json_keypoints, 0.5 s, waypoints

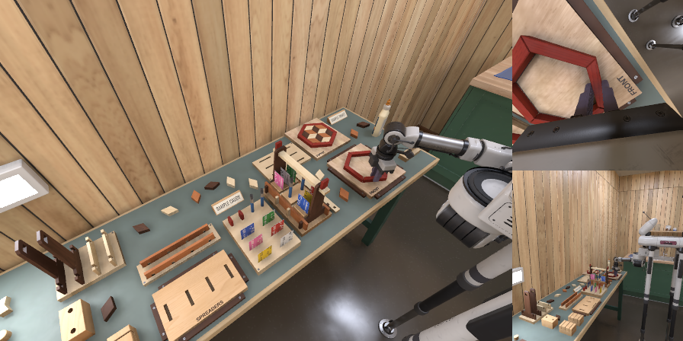R 554 -201 41, -1 0 -100, -86 50 0, 17. Base. Camera 258 570 809, 58 -37 -72, -57 -82 -4
{"arm": {"points": [555.3, -200.7, 160.6, 570.4, -210.4, 40.5, 538.5, -191.8, 40.7]}, "base": [0.0, 0.0, 0.000]}

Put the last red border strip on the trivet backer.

{"arm": {"points": [555.3, -200.6, 160.6, 575.9, -213.6, 40.5, 532.8, -188.4, 40.7]}, "base": [-0.1, 0.1, 0.000]}
